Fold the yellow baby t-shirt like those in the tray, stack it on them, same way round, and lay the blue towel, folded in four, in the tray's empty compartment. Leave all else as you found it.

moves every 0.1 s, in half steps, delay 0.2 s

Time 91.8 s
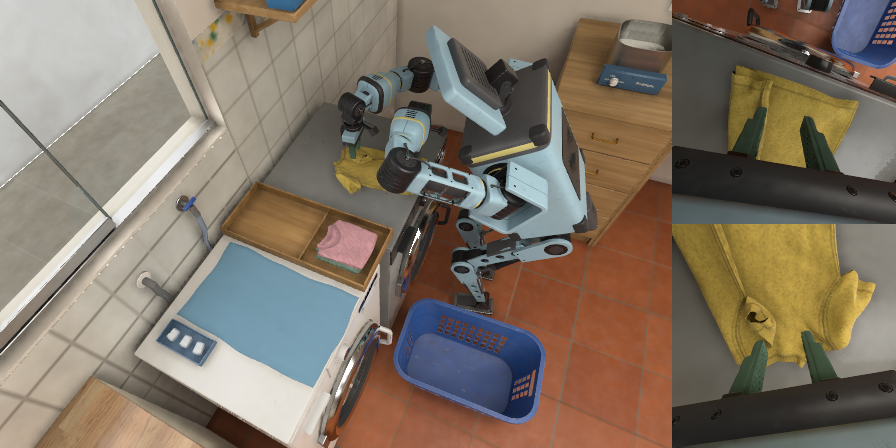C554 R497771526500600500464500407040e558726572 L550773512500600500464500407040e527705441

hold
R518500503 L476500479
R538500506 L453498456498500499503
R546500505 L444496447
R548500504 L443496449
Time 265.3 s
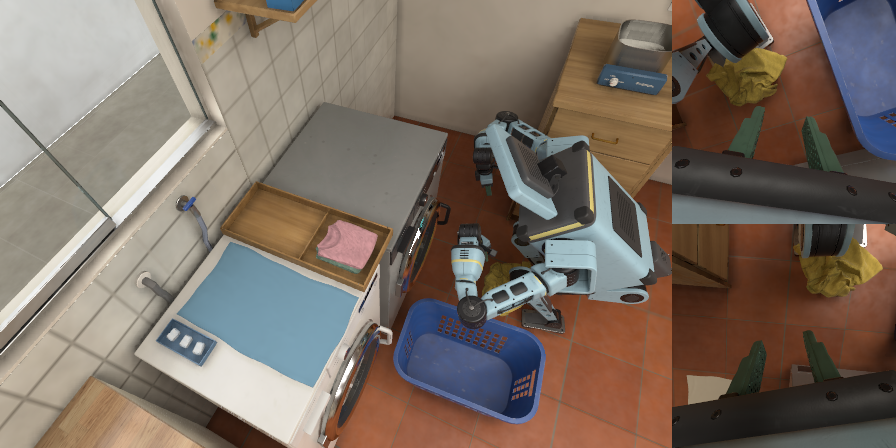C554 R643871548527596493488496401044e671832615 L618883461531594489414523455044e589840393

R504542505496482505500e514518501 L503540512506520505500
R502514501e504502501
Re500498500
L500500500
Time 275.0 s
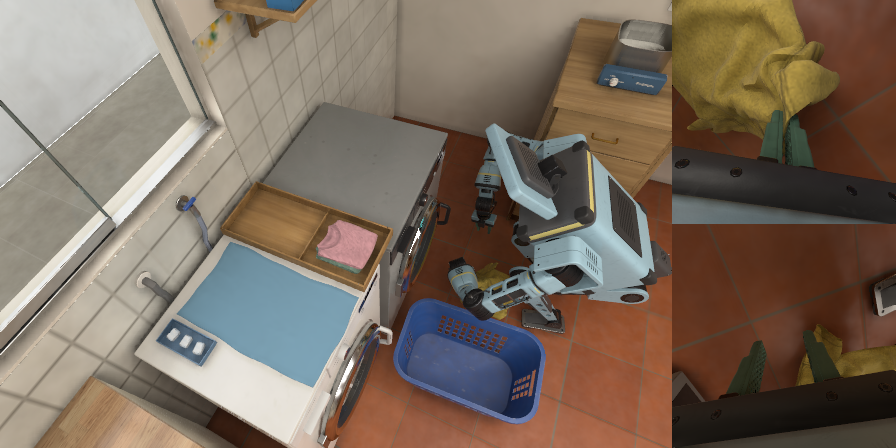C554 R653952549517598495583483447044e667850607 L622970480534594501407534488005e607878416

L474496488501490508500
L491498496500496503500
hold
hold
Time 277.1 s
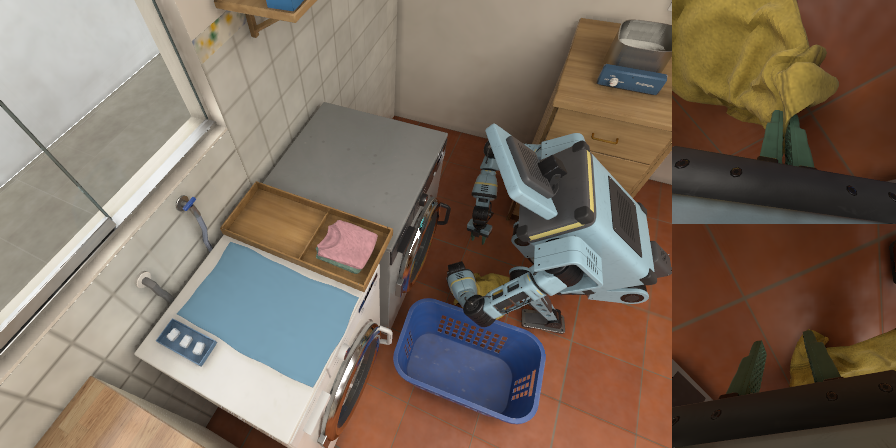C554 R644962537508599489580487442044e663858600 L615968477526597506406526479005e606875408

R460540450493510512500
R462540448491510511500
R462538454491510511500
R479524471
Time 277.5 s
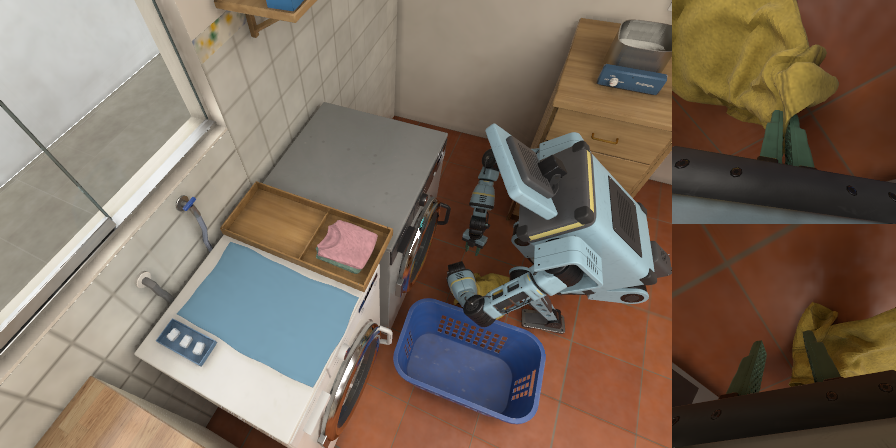C554 R635971526499599483576490436044e661867592 L615968477525597506406526479005e606875408

hold
hold
hold
R492518484499508504500
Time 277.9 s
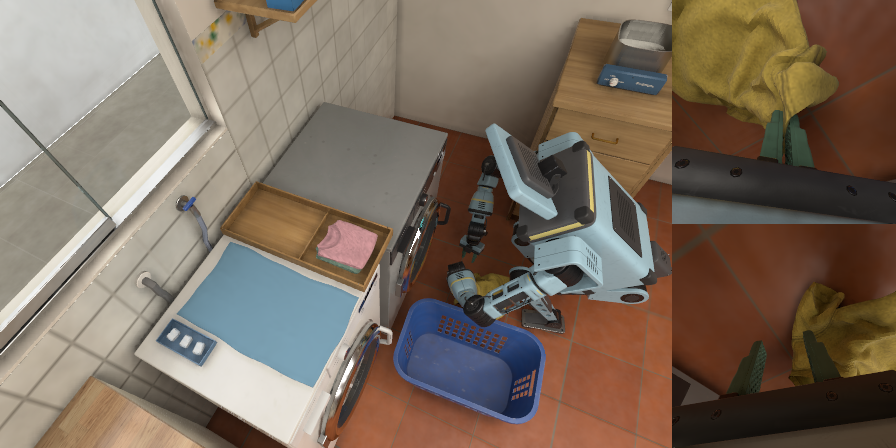C554 R632975521494598480574491434044e660872586 L615968477526597506406526479005e606875408

R484536465500516507500
R483542457501518508500
R482542458500516510503
R484542458500516510500
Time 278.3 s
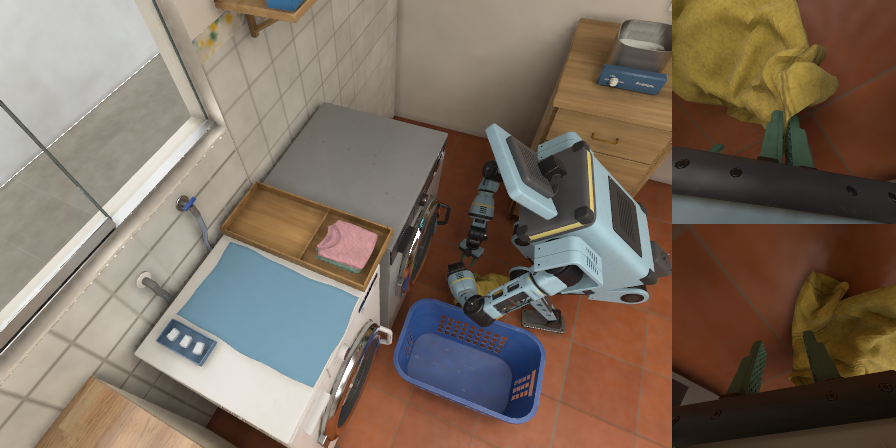C554 R629980517490598481569493428044e661876582 L615968477526597506406526479005e606875408

R486538462500516507500
R491522476499510504500
R496508492500504503500
hold
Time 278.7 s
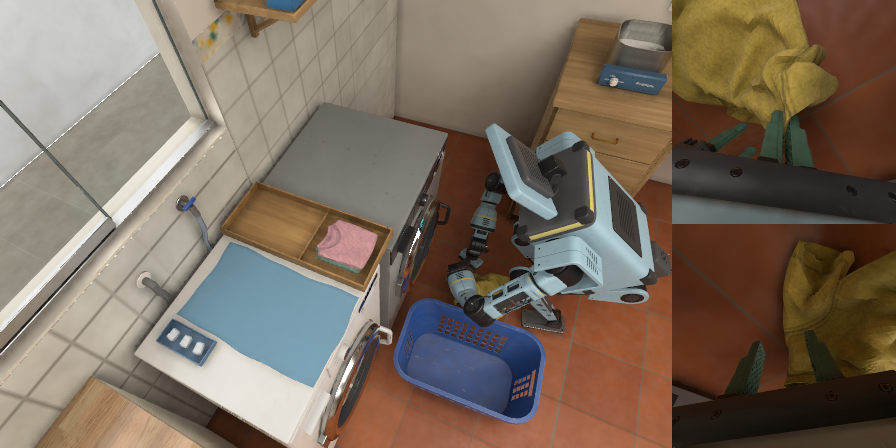C554 R626989508482597482561497421047e663884570 L615968476526597506406526479005e606875408

hold
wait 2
R497510498
R493522492
R493526490
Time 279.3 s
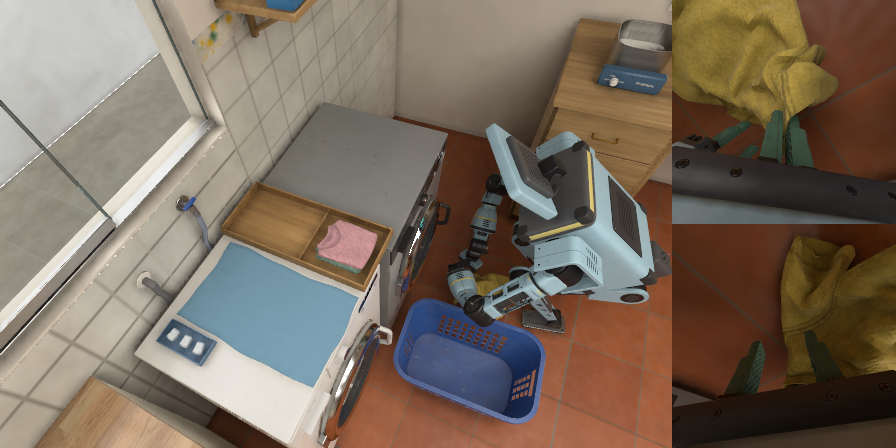C554 R626989508481597483560498420047e664885569 L615968477526597506406526479005e606875408

R493524490
R493524490
R493526490
R493526490
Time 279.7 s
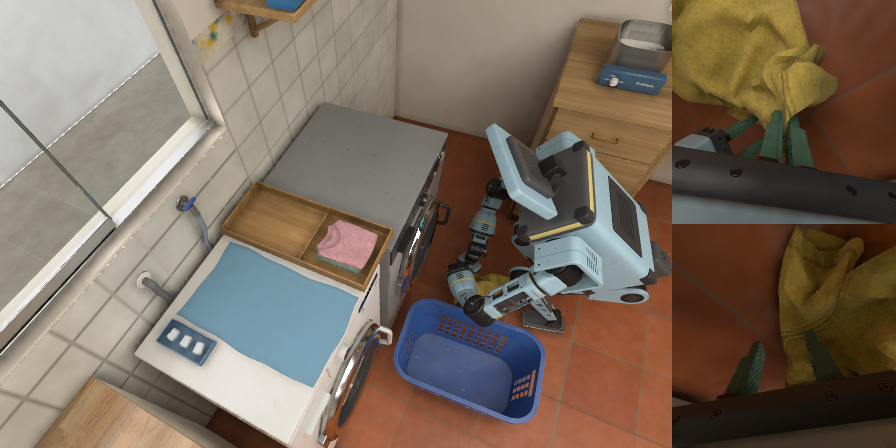C554 R624994506481597483560497420047e663887563 L615968477526597506406526479005e606875408

R494524491
R496518495
R498510499
R500508500
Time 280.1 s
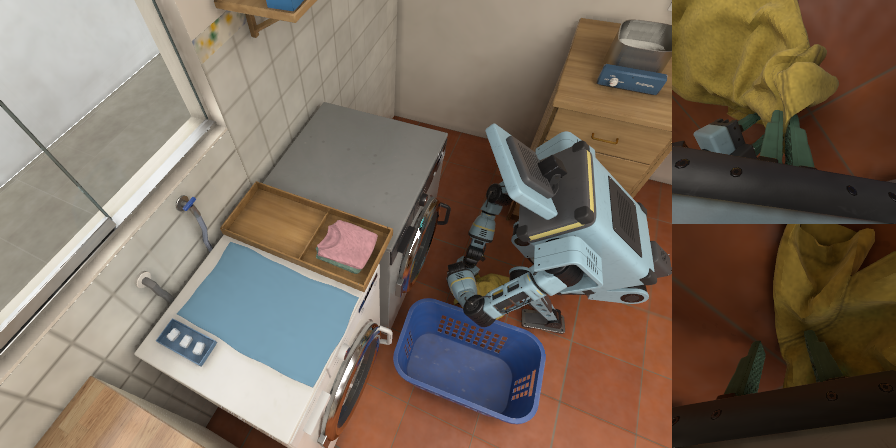C554 R623999504481597483560497420047e663889555 L615968477526597506406526479005e606875408

R500508500
R500504500
hold
hold
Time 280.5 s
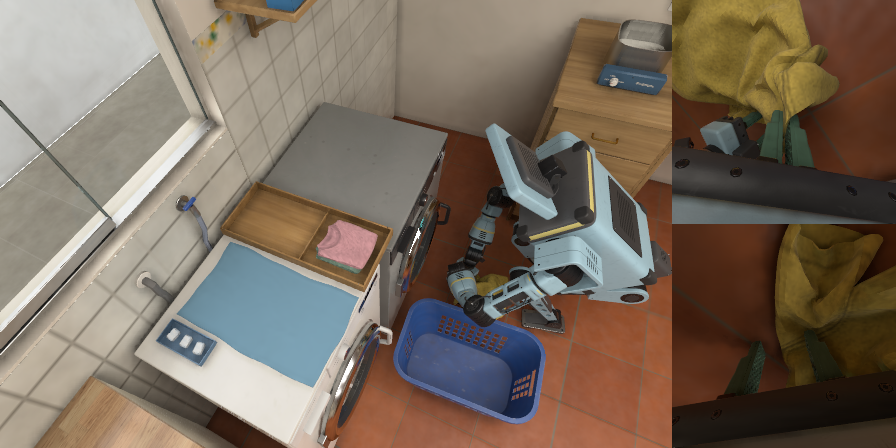C554 R623999504481597483560497420047e663890553 L615968477526597506406526479005e606875408

hold
R500500500500500500490
hold
hold
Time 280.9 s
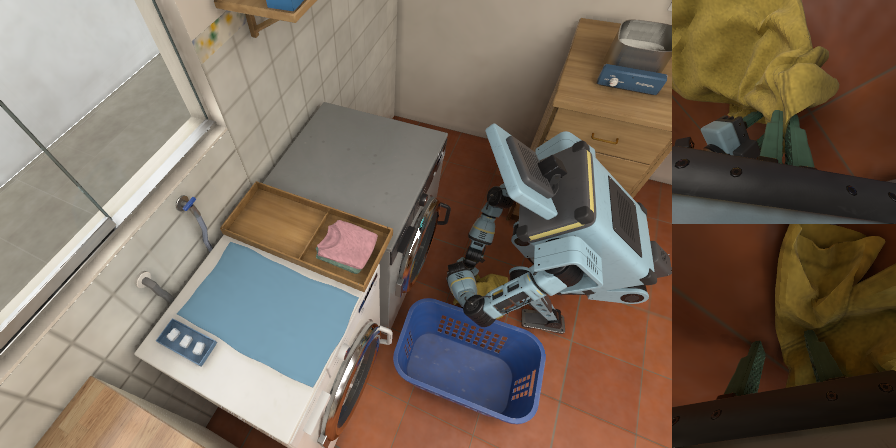C554 R623999504481597483560497420047e663890553 L615968477526597506406526479005e606875408

hold
R500500500500500500491
hold
hold
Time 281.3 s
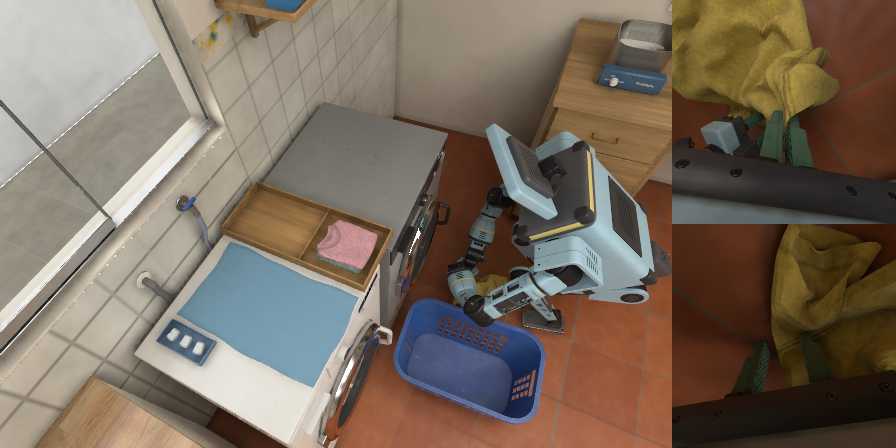C554 R623999504481597483560497420037e663890553 L615968477526597506406526479005e606875408

hold
R500502500500500500490
hold
hold
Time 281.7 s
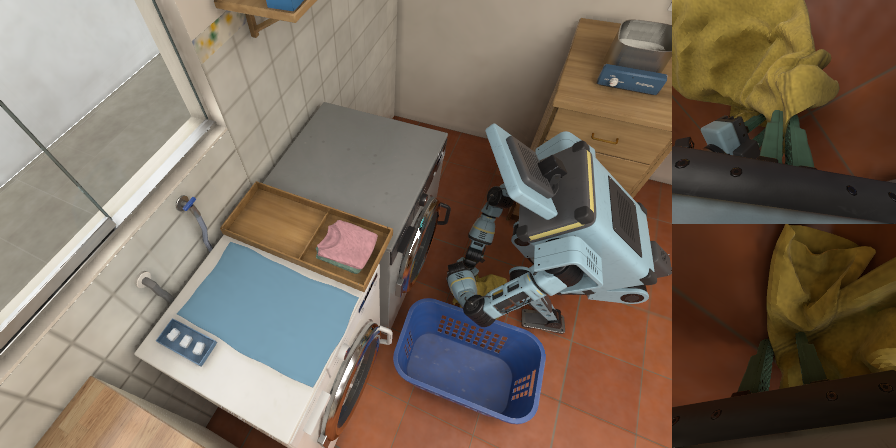C554 R623999504481597483560497420028e663890553 L615968477526597506406526479005e606875408

R500500500
R500500500500500500491
hold
hold
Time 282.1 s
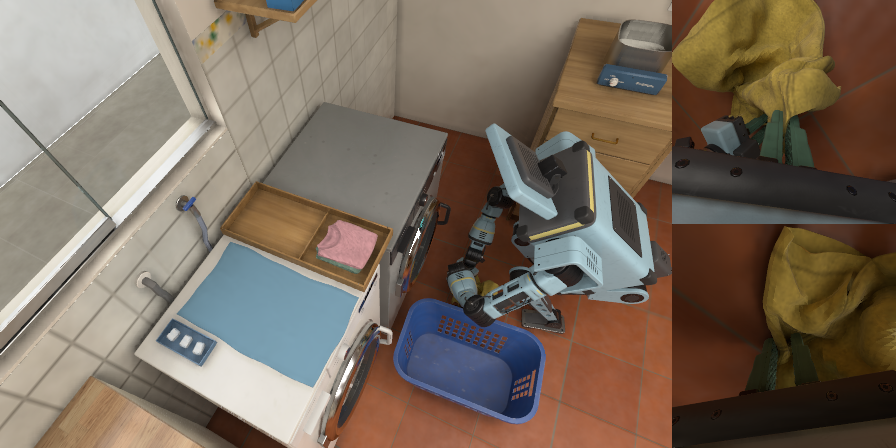C554 R623999504481597483560497420018e663890552 L615968477526597506406526479005e606875408

hold
R500500500500500500495
hold
hold
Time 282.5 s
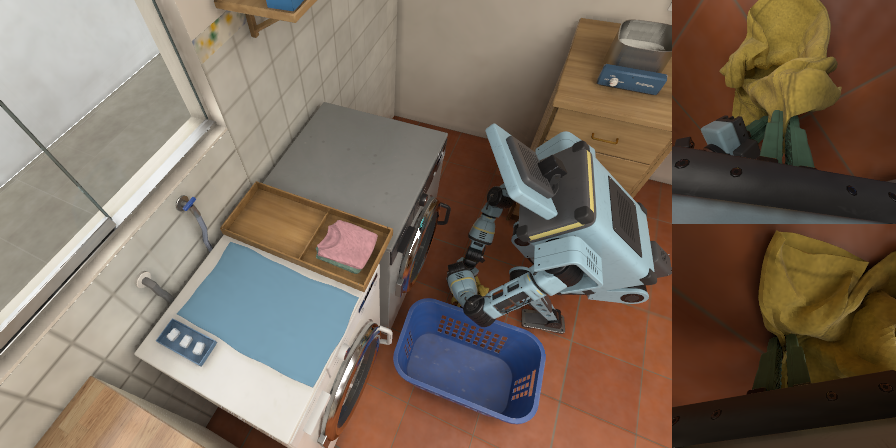C554 R623999504481597483560497420003e663890553 L615968477526597506406526479005e606875408

hold
hold
hold
hold
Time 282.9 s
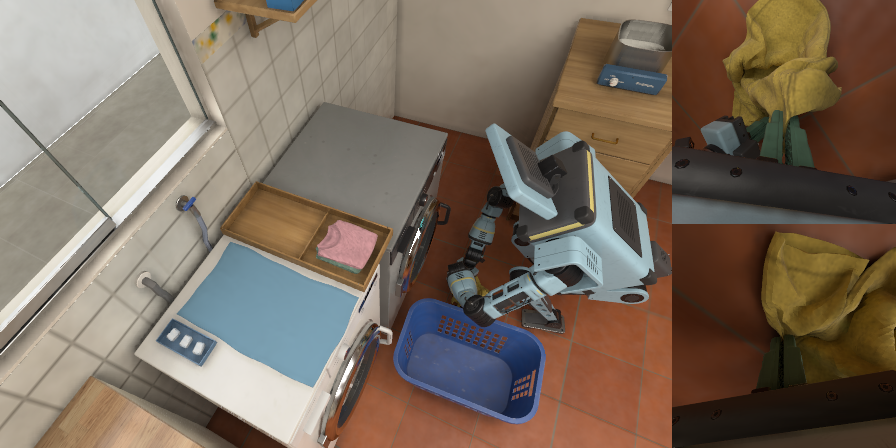C554 R623999504481597483560497420003e663890553 L615968477526597506406526479005e606875408

hold
R503482510 L500496500502502501500
R507462518500498497500 L500492497
R507452523501498496500 L498488496503502502500
R507450520501498496500 L498488496
R507452520 L498488499503502502500
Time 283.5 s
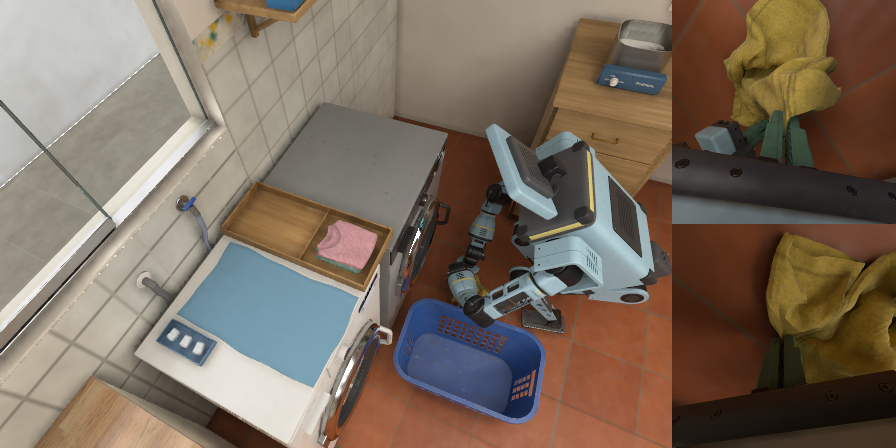C554 R624998506482597482560497420003e662888559 L615967476525597506406526480005e606875407

R507454520500498497500 L498488499503502502500
R507452520499498494500 L500488497503502502500
R507452520 L500486497503502502500
R505446516501498496500 L500476500502502504500e489484489
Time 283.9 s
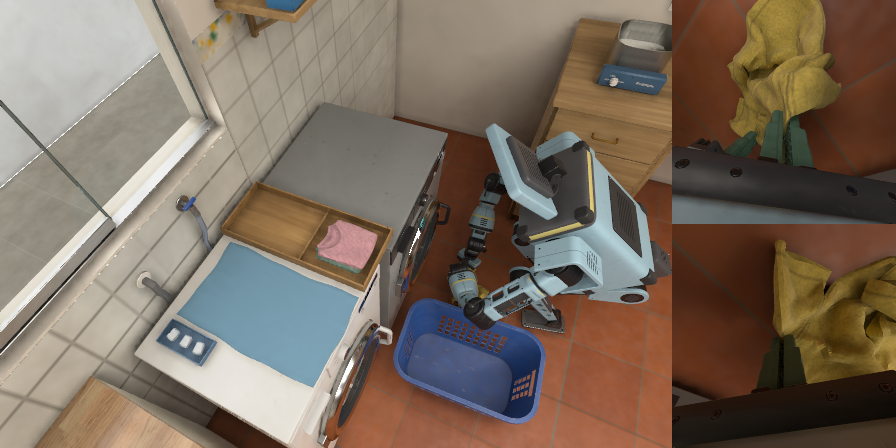C554 R625987510484597483561496421003e662883571 L615965476523597508405525482005e605874405

R504436511 L500462500502504507500
R504432508501498496500 L500456500502504507500
R503434510501498496500 L502454501502504507500
R503434510 L502456501502504507500
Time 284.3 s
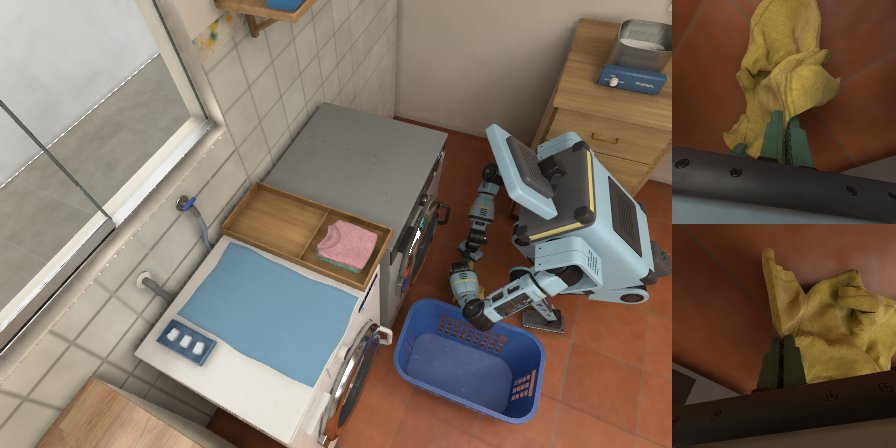C554 R626975514487598482562494422003e660877580 L615959476520597510404522484005e603871402

R503434510500498497500 L499456502505506506500
R503434510501496496500 L499454502505506506500
R504432508 L499454502502504507500
R504432508502498497500 L500456503502504507500
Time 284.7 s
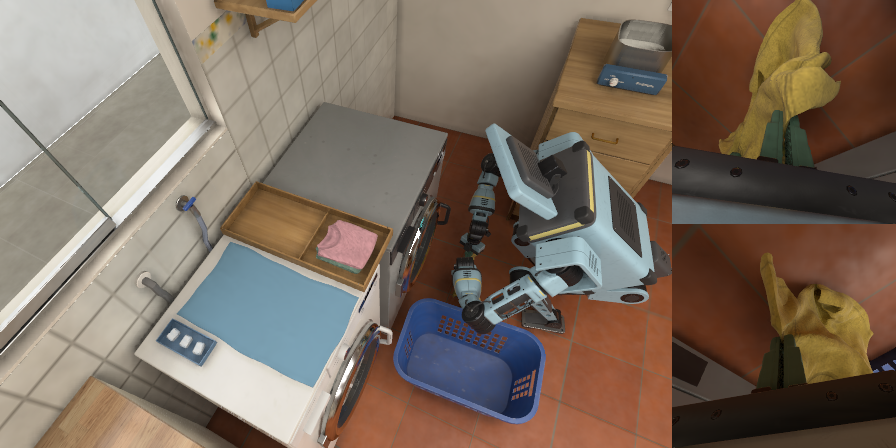C554 R627960516489598482563493423003e659870588 L615949476515598512402517488005e601867398

R503434510501498496500 L502456501502504507500e488478493
R503434510501498496500 L502456501502504507500
R503434510 L500454503502504507500
R503432510502496497500 L502454501504506505500
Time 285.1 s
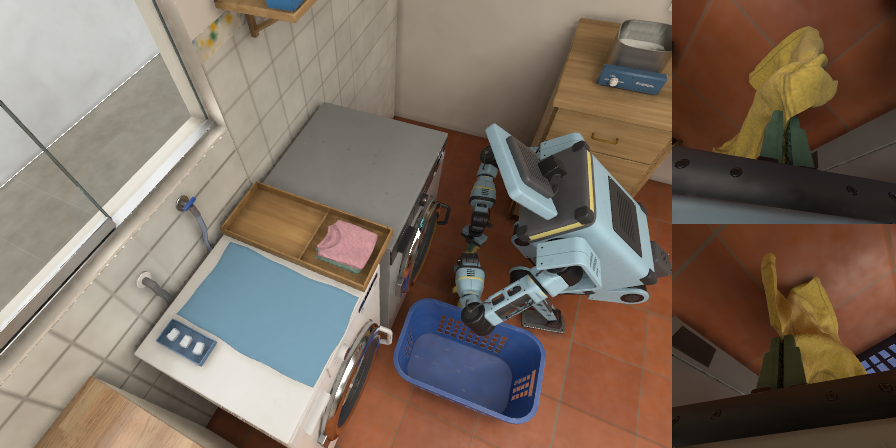C554 R628945518492598483564492424003e658862593 L615939476510598514401512492005e599863396

R503432510 L499452502502504507500
R501432506 L499444502502502507500
R496430502502500504500 L496434502502502507500
R494428501502500507500 L494428501502500507500e482468497
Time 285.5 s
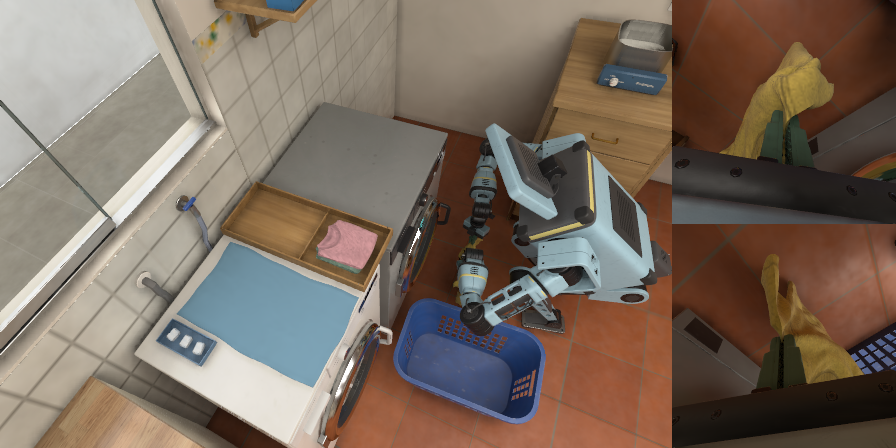C554 R628928520494599484566492425003e656853599 L615927477505599516400506495005e597858394

R496428502502500507500 L494428501502500507500e481466498
R496428502502500507500 L496428502502500507500e483468502
R494430501502500507500 L496428502501500506500
R494430501502500507500 L496428502501500506500
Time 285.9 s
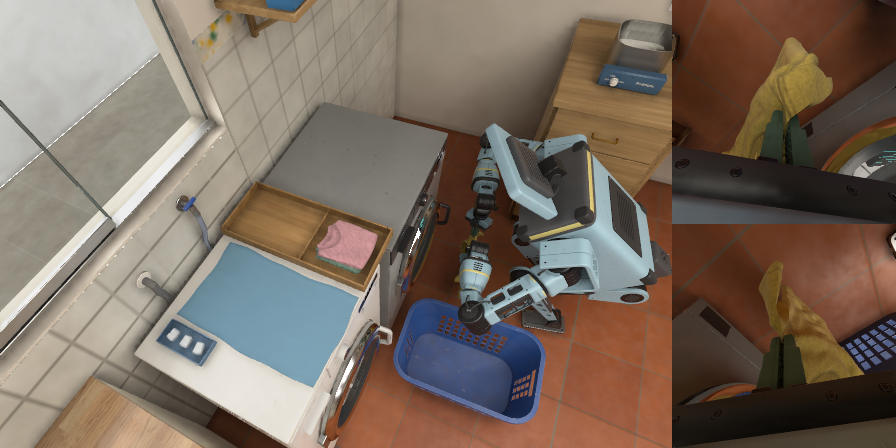C554 R628914520490598485566495425003e655848601 L614914477500598518400501496005e594853393

R496428502502500507500e486458505 L496428502502500507500
R496428502502500507500e485454503 L496428502502500507500
R494434501502498507500 L494434501501500506500
R497460500 L497460500
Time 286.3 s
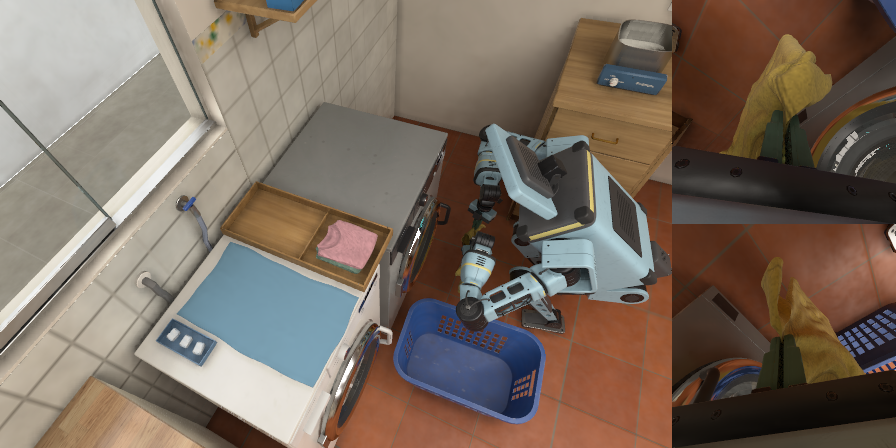C554 R627896520484598487566501425003e652837603 L613896477495598520400495496005e590844394

L500488500500500503500
R500500500 L500500500
hold
hold
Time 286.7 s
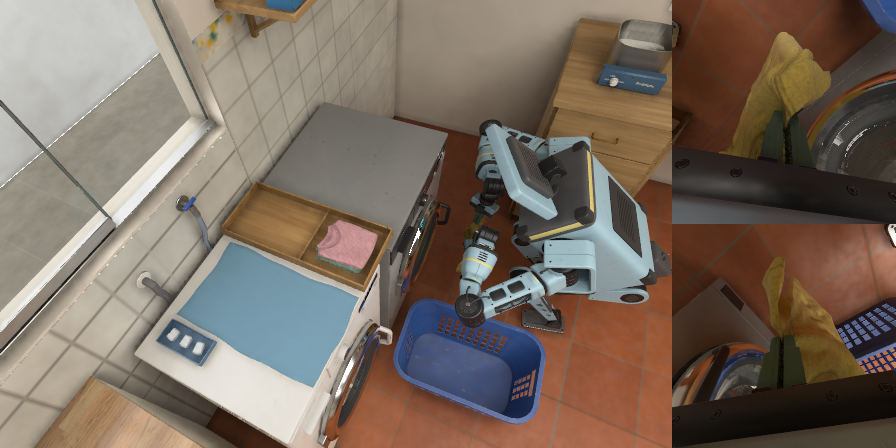C554 R626888520482597488566503425003e651834603 L613888477492598521400493495005e589842395

hold
hold
L500498500
R500496500e501502498 L500494500e502500501
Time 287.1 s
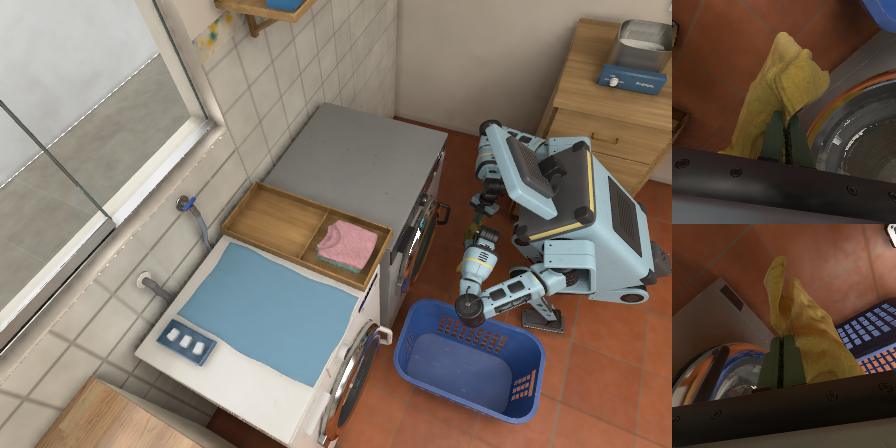C554 R626889520482598488566503425003e651834603 L613889477492597521400493495005e589842395

R500488500e504500498 L500488500e504502501
R500478500e504496498 L500480500e507500500
R500470500e507488498 L500472500e507492500
R500464500e507478498 L500464500e510484500
